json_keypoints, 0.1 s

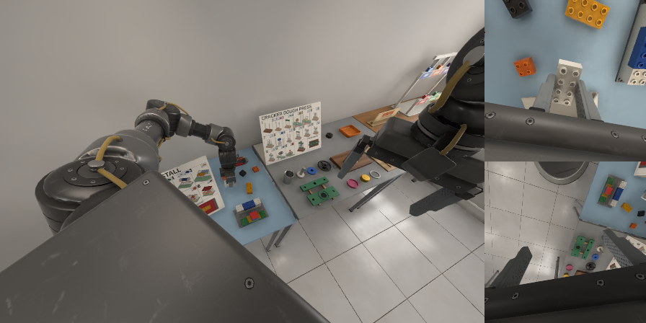R 383 -50 550, 0 0 -100, 0 100 0, 110. L 434 386 89, 0 0 -100, -64 -77 0, 30. Base. Camera 110 48 807, 50 40 -77, 62 -78 0
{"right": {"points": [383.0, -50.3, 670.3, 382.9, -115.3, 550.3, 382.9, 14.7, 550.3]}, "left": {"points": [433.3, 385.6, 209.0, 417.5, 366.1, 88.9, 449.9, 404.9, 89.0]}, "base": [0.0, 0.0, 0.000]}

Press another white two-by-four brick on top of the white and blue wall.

{"right": {"points": [383.1, -50.2, 670.3, 383.0, -115.2, 550.3, 382.9, 14.8, 550.3]}, "left": {"points": [411.0, 332.0, 205.8, 400.8, 317.0, 85.8, 422.1, 347.0, 85.8]}, "base": [0.1, 0.1, 0.000]}
